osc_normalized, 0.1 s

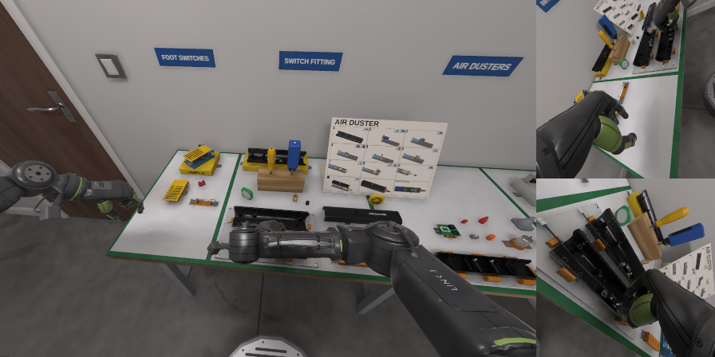R 393 11 50, -6 -38 -93, 100 -2 -5, 0, tips 15 36 123, 16 58 125, 6 44 69, -10 41 62, -21 40 56. L 421 443 141, 0 0 -100, -65 76 0, 18, tips 15 -24 124, 15 -70 125, 6 -43 74, -10 -40 66, -22 -39 60. Base. Camera 104 10 636, 71 5 -70, 7 -100 0

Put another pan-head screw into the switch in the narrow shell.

[0.000, 0.000, -0.008, 0.000, 0.000, 0.000, 1.00, 0.000, 0.000, 0.000, 0.000, 0.000, 0.000, 0.000, 0.000, 0.000, 0.000, 0.000, 0.000, 0.000, 0.000, 0.000, 0.000, 0.000, 0.000, 0.000, 0.000, 0.000, 0.62, 0.000, 0.000, 0.000, 0.000, 0.000, 0.000, 0.000, 0.000, 0.000, 0.000, 0.000, 0.000, 0.000, 0.000, 0.000, 0.000, 0.000, 0.000]
